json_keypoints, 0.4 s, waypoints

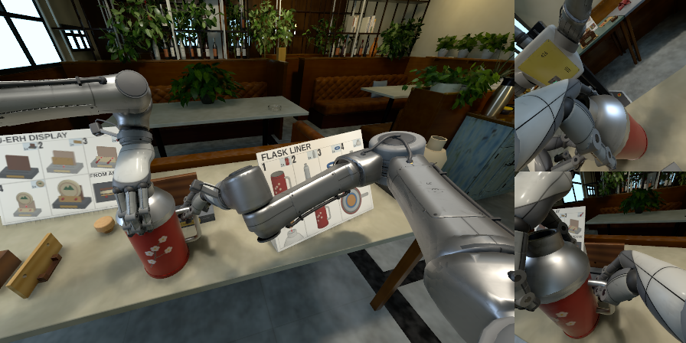R 534 69 143, -2 64 -77, 100 4 0, 0, tips 19 53 132, 25 60 136, 6 44 130, -11 47 60. L 528 153 200, 2 -1 -100, 100 -3 2, 104, tips 8 14 131, 24 -116 133, 5 -117 133, -12 -115 131. Base. Camera 142 -23 520, 81 -21 -55, -25 -97 0
{"right": {"points": [536.8, -8.6, 234.4, 523.9, 68.2, 142.5, 543.9, 69.1, 142.6], "thumb": [19.1, 52.5, 131.6], "index": [25.1, 59.7, 136.2], "middle": [5.9, 43.6, 130.3], "ring": [-11.1, 47.1, 60.3]}, "left": {"points": [526.0, 153.9, 319.9, 589.9, 151.6, 201.1, 466.3, 154.8, 198.9], "thumb": [8.3, 13.9, 131.3], "index": [24.3, -116.4, 133.1], "middle": [5.4, -117.1, 133.0], "ring": [-12.2, -114.7, 130.9]}, "base": [0.0, 0.0, 0.000]}

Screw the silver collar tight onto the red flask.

{"right": {"points": [537.4, -7.9, 234.6, 523.4, 68.7, 142.7, 543.9, 69.7, 142.7], "thumb": [23.1, 75.9, 118.7], "index": [21.2, 41.8, 128.2], "middle": [4.8, 39.0, 127.4], "ring": [-11.1, 46.8, 59.7]}, "left": {"points": [527.3, 154.5, 320.1, 588.6, 151.1, 201.0, 469.4, 156.7, 199.3], "thumb": [6.2, -16.5, 133.1], "index": [23.5, -93.5, 138.1], "middle": [7.4, -105.1, 134.0], "ring": [-10.8, -106.5, 133.1]}, "base": [0.0, 0.0, 0.001]}
